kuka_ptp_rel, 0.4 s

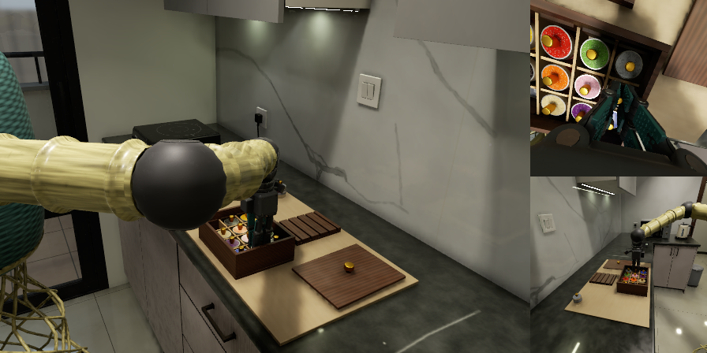R joints 99 40 70 108 92 75 -130, 708 -118 81, 0 -1 -100, 28 -96 0, 8. Torso joints 718. Base. Camera 458 -1013 656, 26 88 -39, 96 -27 3

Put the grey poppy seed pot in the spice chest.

PTP_REL {A1 0.22, A2 0.08, A3 0.06, A4 0.12, A5 0.21, A6 0.14, A7 -0.01}
GRIP(17.7)
